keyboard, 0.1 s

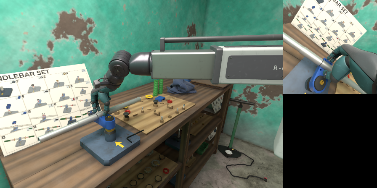R -155 301 590, -1 100 -1, -74 0 67, 37, tips 14 22 122, 24 74 123, 6 73 123, -9 31 78, -18 32 69. Base. Camera 433, 1 36 93, 100 -2 0

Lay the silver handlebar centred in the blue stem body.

> r9 s1 x1
